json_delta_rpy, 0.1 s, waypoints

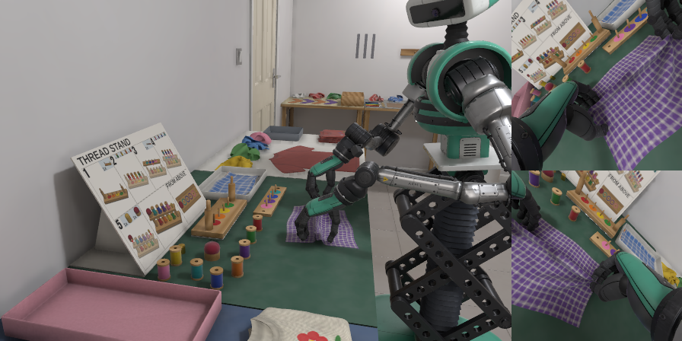R 393 129 46, -1 3 -100, 99 15 -1, 0, tips 16 41 123, 21 56 125, 4 56 125, -12 52 122, -28 54 109. L 383 328 18, 4 -4 -100, -99 15 -4, 50, tips 15 -14 124, 21 -79 125, 4 -79 125, -12 -79 122, -28 -82 110. Base. Camera 331 1307 496, 21 -93 -30, -97 -22 1

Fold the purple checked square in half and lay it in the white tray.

{"right": {"rotation": {"roll": 0.4, "pitch": 0.4, "yaw": -0.1}, "thumb": {"thumb_x": 1.2, "thumb_y": 12.0, "thumb_z": -5.0}, "index": {"index_x": -0.4, "index_y": -7.9, "index_z": -3.0}, "middle": {"middle_x": 0.6, "middle_y": -1.8, "middle_z": -1.7}, "ring": {"ring_x": 0.0, "ring_y": -0.1, "ring_z": 0.0}, "little": {"little_x": 0.1, "little_y": 0.0, "little_z": 0.0}}, "left": {"position": {"x": -0.2, "y": -0.4, "z": -1.4}, "grip": 0.51, "thumb": {"thumb_x": 0.1, "thumb_y": -0.3, "thumb_z": 0.0}, "index": {"index_x": 0.0, "index_y": -0.1, "index_z": 0.0}, "middle": {"middle_x": 0.0, "middle_y": -0.1, "middle_z": 0.0}, "ring": {"ring_x": 0.0, "ring_y": -0.2, "ring_z": 0.0}, "little": {"little_x": 0.1, "little_y": -0.2, "little_z": 0.0}}, "base": {"forward": -0.2, "left": -0.8, "turn_left": 0.0}}
